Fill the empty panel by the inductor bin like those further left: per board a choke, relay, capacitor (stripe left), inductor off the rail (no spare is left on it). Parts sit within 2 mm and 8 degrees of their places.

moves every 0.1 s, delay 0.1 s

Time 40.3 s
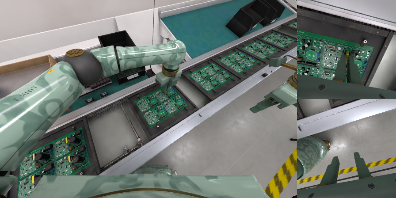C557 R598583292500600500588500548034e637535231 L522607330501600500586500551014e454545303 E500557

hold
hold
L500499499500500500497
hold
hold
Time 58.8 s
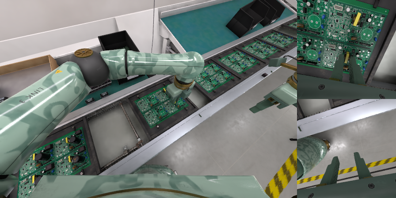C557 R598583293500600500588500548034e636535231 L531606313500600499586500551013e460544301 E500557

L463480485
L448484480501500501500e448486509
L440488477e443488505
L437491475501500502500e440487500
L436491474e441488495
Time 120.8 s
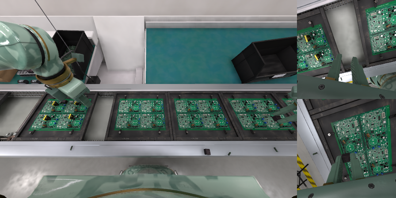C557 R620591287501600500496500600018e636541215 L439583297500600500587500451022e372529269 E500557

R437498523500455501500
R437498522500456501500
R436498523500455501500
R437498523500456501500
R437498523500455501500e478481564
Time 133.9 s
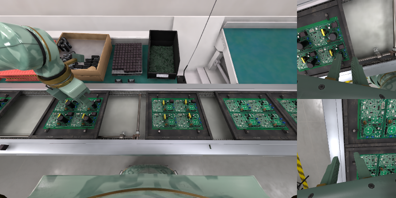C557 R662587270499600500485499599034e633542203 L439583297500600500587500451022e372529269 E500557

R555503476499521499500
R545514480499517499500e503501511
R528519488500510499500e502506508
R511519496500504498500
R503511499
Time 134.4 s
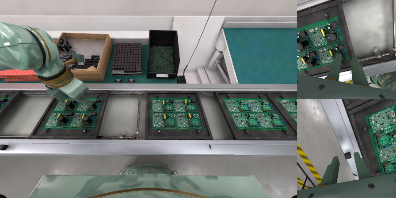C557 R684592260499600500515500599034e634541207 L439583297500600500587500451022e371529269 E500557

hold
hold
hold
hold
R503504500500499500497
R506510499500498500500
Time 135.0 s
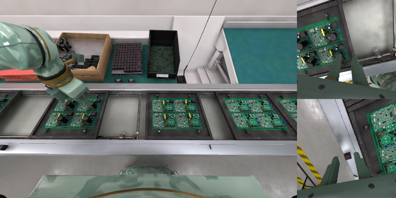C557 R684594260500600500515500599034e634542207 L439583297500600500587500451022e372529269 E500557

R510517499500496500500
R512521498500496500500
R508518499500497500500
R502512500
R500505499
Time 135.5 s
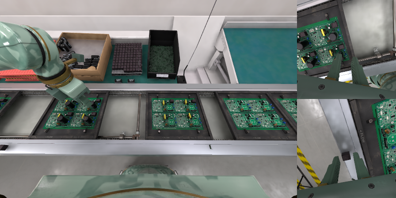C557 R689604260500600500509500600031e635543212 L439583297500600500587500451022e372529269 E500557

R500501499
hold
hold
R500499500500500500481
hold
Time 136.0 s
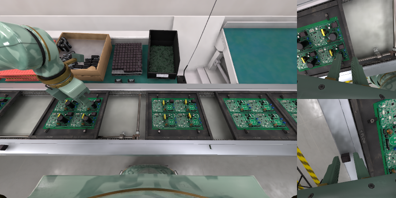C557 R689604259500600500509500600030e635543211 L439583297500600500587500451022e372529269 E500557

hold
R500500499
R500500499500500500492
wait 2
R499492500
R497484500
R488475503500496500500
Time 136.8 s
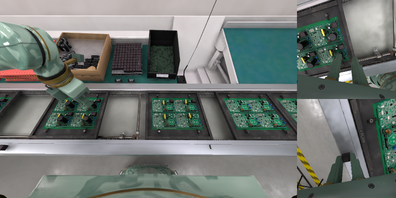C557 R689602259500600500509500600018e635543211 L439583297500600500587500451022e372529269 E500557

R475471507500491500500e497501486
R458480511500485500500e495504482
R445493515500480501500e494504481
R438498517500478501500e495503485
R438499518500478501500e496501489
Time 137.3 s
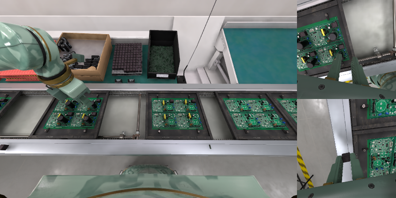C557 R665593266501600500481500598018e632544201 L439583297500600500587500451022e372529269 E500557

R437500518500477501500e499499497
R438500517500478502500e500498500
R438500517500478502500e503497508
R437500518500478501500e505497514
R438499518500478501500e506496520
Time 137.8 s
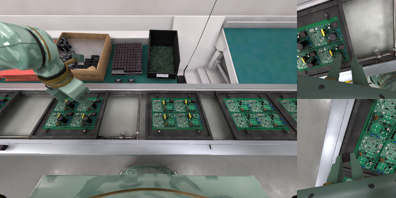C557 R632594276501600500442501582018e633543203 L439584297500600500587500451022e372529269 E500557

R437500517500477501500e508495526
R438500518500478501500e508493533
R437499518500478501500e508490542
R437500517500477501500
R437500518500477501500
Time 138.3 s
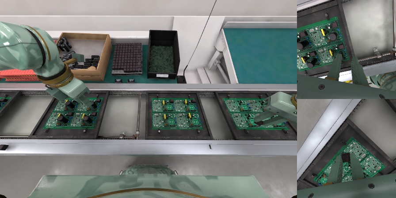C557 R598593285501600500414501551018e637538223 L439583297500600500587500451022e372529269 E500557

R437499518500478501500
R438499517500478501500
R437499517500477501500e481484572
R439501516500479502500e475485567
R450512514500483501500
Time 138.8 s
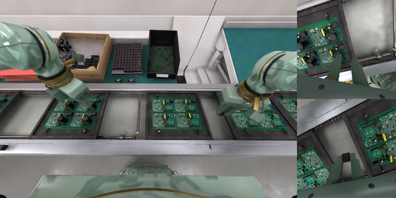C557 R568593293501600500401501516018e632532253 L439583297500600500587500451022e372529269 E500557

R463524510500487501500
R479525505501492501500
R493519501
R499510500
R500503500
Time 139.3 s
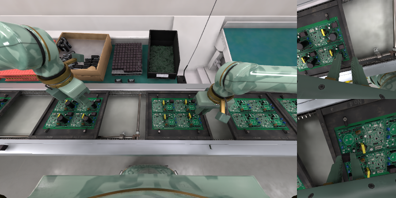C557 R555603297500600500400500500018e622534272 L439583297500600500587500451022e372529269 E500557

hold
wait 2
R500503499
R500505499
R500506500
R500506500
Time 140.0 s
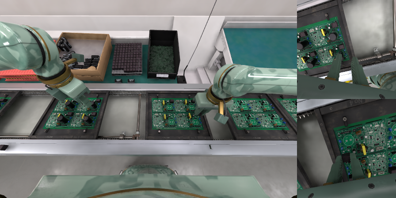C557 R555605296500600500400500500018e622535272 L439583297500600500587500451022e372529269 E500557

R499504500
R499502500
hold
R501500499
R501500498
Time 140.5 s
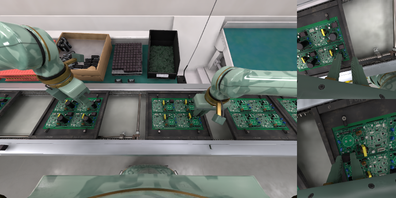C557 R555607297500600500400500500018e622536273 L439583297500600500587500451022e372529269 E500557

R501500498
R500500499
R499501499
R499501500
R500501501
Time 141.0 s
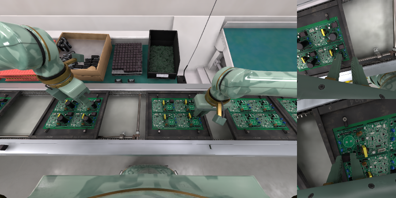C557 R555607296500600500400500500018e622536272 L439583297500600500587500451022e372529269 E500557

hold
R500500500
hold
hold
R500500500501500500510
R500500500501500500508
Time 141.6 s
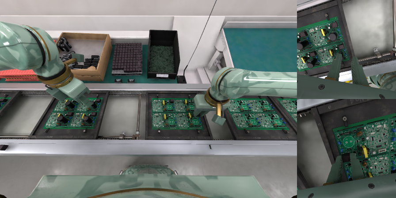C557 R555607297500600500400500500020e622537272 L439583297500600500587500451022e372529269 E500557

hold
hold
hold
hold
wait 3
R500492499 L494500497500500500511
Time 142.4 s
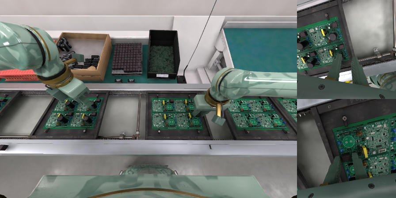C557 R555608297500600501400500500026e622537272 L439583297500600500587500451022e372529269 E500557

R500485499 L485500493
R499482499 L472500487
R500483499 L460500482
R500490499 L450500480
R500496500 L445500479500500500500
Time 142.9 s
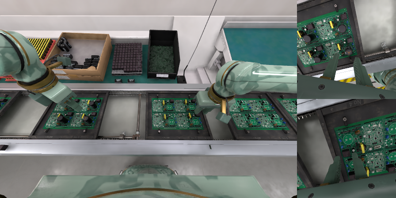C557 R555600296500600501400500500026e623533271 L425583291500600500587500451033e362532248 E500557

R500500500499500500500 L444501476
R500500500 L444501473
L445501474
L444501475e507513441
L443501476500500500500
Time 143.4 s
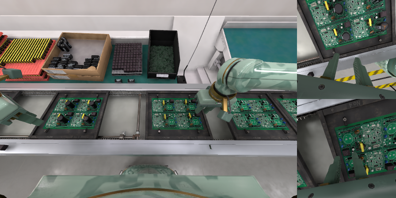C557 R555600297500600500400500500026e622533272 L397584279501600500587500451033e360537217 E500557

L444501476
L443501476e513512464
L445503477e512515473
L454513481e510517480
L467522486
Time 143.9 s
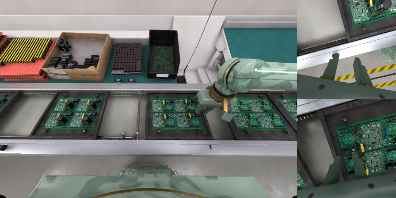C557 R555600296500600500400500500026e622533272 L367584266501600500587499451033e366544195 E500557

L481523492
L493518498
L499509500
hold
L500500500
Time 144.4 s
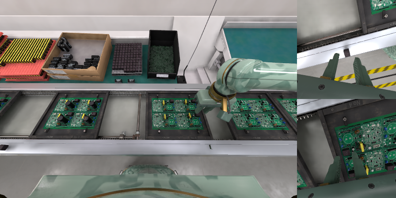C557 R555600297500600500400500500026e622533272 L357595263500600500587499451033e369550191 E500557

hold
hold
hold
L501500499500506500500
L501500499501514500500e502507500
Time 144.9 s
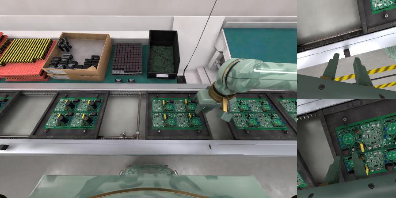C557 R555600297500600500400500500026e622533272 L358595263500600500585500448033e369550192 E500557

L501500499501524500500
L502499499500533500500e502511501
L503499499500537500500
L503500498501538500500e503512502
L502501498501537500500
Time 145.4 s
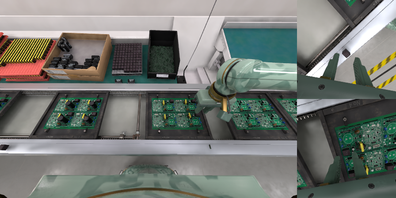C557 R555600297500600500400500500026e622533272 L358595262500600500547500412033e370554192 E500557

L502500499500536501500e503513501
L502500499500528501500
L501500499500519500500
L501500499500509500500
hold
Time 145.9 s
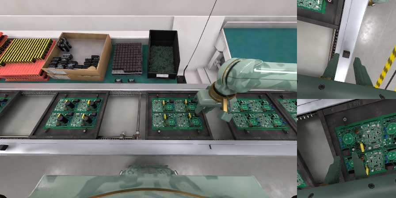C557 R555600297500600500400500500026e622533272 L359595262500600500498500400033e371559193 E500557

hold
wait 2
L498504500500500500497
L497510500
L497516500
L497520500500499499500
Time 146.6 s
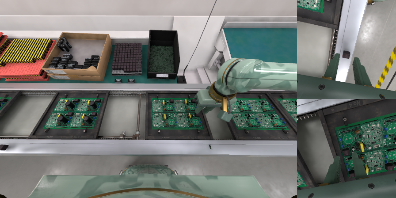C557 R555600297500600500400500500026e622533272 L359597262500600500497500400030e372561193 E500557

L498518500
L499512500
L500505499501500501500
hold
hold
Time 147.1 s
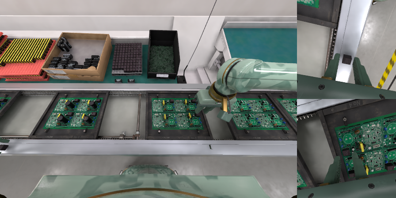C557 R555600297500600500400500500026e622533272 L358605262500600500498500400030e374566192 E500557

hold
L500500500500500500481
hold
hold
hold
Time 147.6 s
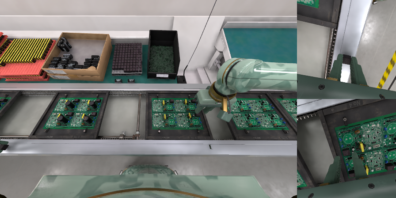C557 R555600297500600500400500500026e622533272 L358604262500600500498500400018e374566192 E500557

L500499500500500500492
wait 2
L500500499
hold
R501499499500503500500 L500495500
R502498499500508500500 L500487500
R505496500500516500500 L507479501500498500500
R508494500500526500500 L520472503500494500500
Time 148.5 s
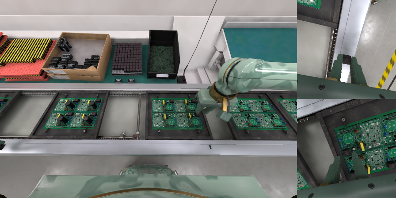C557 R556600296500600500400500508026e623533271 L358601262500600500499500400018e373564192 E500557

R511492499500535500500 L537475507499490500500e489473503
R512491499500540500500 L553487510499486499500e489477510
R513490500500541500500 L558496515500484499500e487480518
R513490500500542500500 L556499521500483499500e483480531
R512491499500542500500 L552499529500483499500e480479548
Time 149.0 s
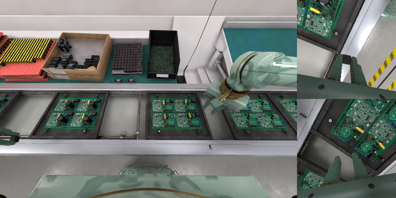C557 R562595297500600500429500571026e626529266 L382593268499600500522500402018e367551196 E500557

R512491499500542500500 L550499537500483499500e481475564
R513490500500542500500 L556499540500482499500e486471578
R513490499500543500500 L564499539500482499500e496467589
R513491499500542501500 L571499532500483499500
R513491499499541501500 L578498523501483499500
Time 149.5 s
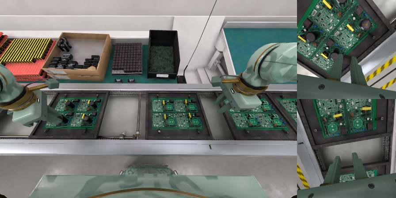C557 R569590296500600501510499600026e630527256 L418593288500600499555499416018e361532244 E500557

R513490500499542500500 L582498513501483499500e540469591
R512490499500543500500 L582499503501482499500
R512491499500540500500 L575499493501482499500
R511492499500537500500 L567498484500483499500
R509493499500531500500e502496493 L562498486500483499500
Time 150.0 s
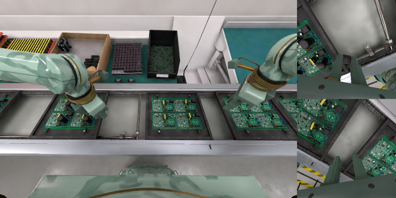C557 R576585296500600500576500565026e633526250 L459593288499600500579500438018e389518286 E500557

R506495499500521500500 L559499494500483499500
R503497499500511500500 L560499502500483499500
L563499509501483499500
L565499514501482499500
L566498515501482499500
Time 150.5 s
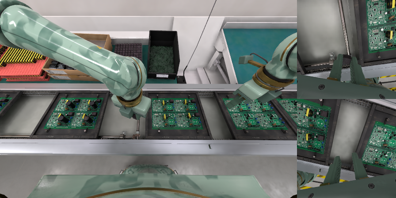C557 R578584296500600500588500548026e633526249 L493594289499600499594500466018e426512301 E500557

L565498515501483498500e559501504
L565498516501483498500e557505500
L559506515501484499500e554510497
L548517512502487499500
L532524508502491499500
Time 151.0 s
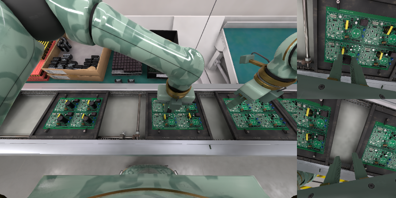C557 R578583296500600500588500548026e633526249 L524596295500600499600500495018e456515300 E500557

L514523505
L503515503
L499506502
hold
hold
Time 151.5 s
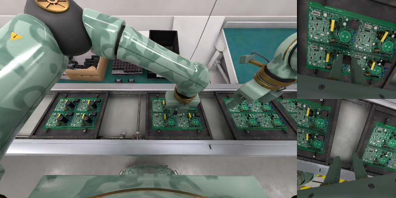C557 R578584296500600500588500548026e633526249 L528603296501600500600499499018e460520300 E500557

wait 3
L500503499
L500507498500500501500
L500508497
L500507498
L500505499
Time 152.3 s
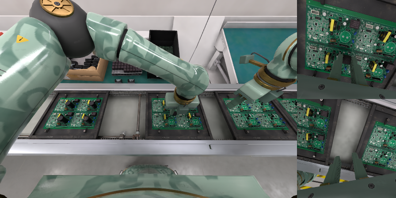C557 R578584296500600500588500548026e633526249 L528606296500600500600500499018e461522300 E500557

L500502500
hold
L500500499
hold
L499500498
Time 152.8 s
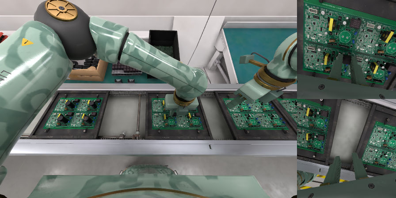C557 R578584296500600500588500548026e633526249 L528607295500600500600500499018e461523300 E500557

L499500499
L499500501
L500500501499500500500
L500501500
hold
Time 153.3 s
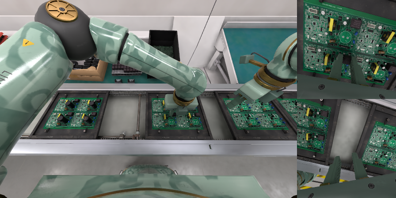C557 R578584296500600500588500548026e633526249 L528608296500600499600500499018e461523300 E500557

L500500499
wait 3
L500501499500500500510
L500501499500500500508
hold
hold
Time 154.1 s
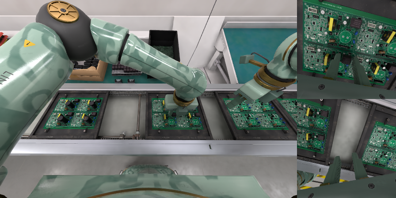C557 R578584296500600500588500548026e633526249 L528608295500600499600500499026e461523300 E500557

L500499500
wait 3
R496498500500497503512 L500492499
R490497500501493507500 L497484500501500500524
R480494500502487513500 L483477502
R472492500503481519500 L467475504501500500500
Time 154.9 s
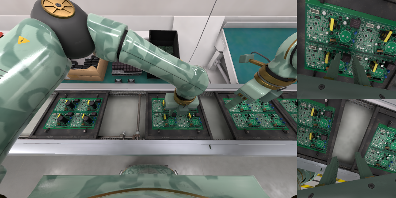C557 R575583296492600501584506555038e633527247 L527604296500600500600500499050e458519300 E500557

R465489500503476524500 L452477507502500500500
R461488500504473527500 L443481508503500500500
R461487499504473528500 L439484509503499500500
R462486498504472528500 L437484509503499501500
R465486498504474526500e497499513 L437484509502500501500
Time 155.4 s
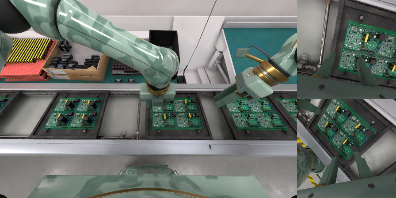C557 R557578296453588494546530583038e634529247 L502594300501600504600499499050e435509301 E500557

R470488498503479523500e495498516 L439484509502500501500
R478491498503485517500 L438484508503500501500
R487494499502490510500 L437483508503500501500
R494497499501495505500 L439483508503500501500
R498499499 L438484509503500501500
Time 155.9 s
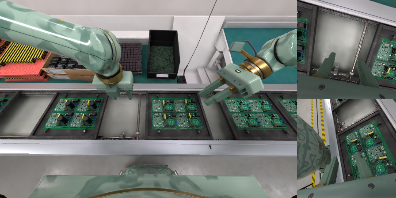C557 R544572295430567477502534594038e631529254 L469584305501599510600499499050e401505289 E500557

L438484509502499501500
L438484509502499501500
L443485508503500501500
L449487507
L462491505502500501500
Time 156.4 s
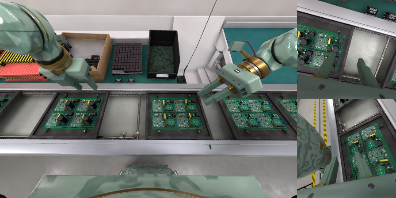C557 R543572295429566476500534594038e631529255 L437576310501599516600499499050e374511265 E500557

L476494503
L488497502
hold
hold
hold
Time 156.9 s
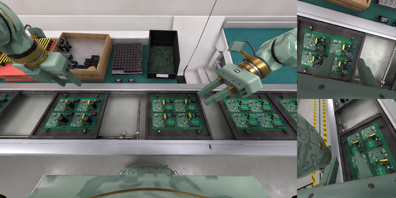C557 R543572295429566476500534594038e631529255 L425573312500598517600500499050e368516257 E500557

B499503500
B495511499
B491519499
B491521499
B494513500
